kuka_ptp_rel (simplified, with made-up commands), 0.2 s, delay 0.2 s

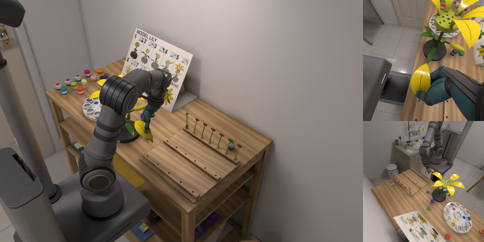R joints 27 18 49 108 -3 74 -34, 335 106 176, -55 -43 -72, 26 73 -64, 0, tips 14 35 102, 18 47 104, 4 47 101. Torso joints 594. Base. Camera -238 -669 1022, 54 55 -64, 71 -70 0

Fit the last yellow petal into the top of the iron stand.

PTP_REL {A1 -2.01, A2 -2.19, A3 2.84, A4 0.74, A5 -2.72, A6 1.38, A7 -7.36}
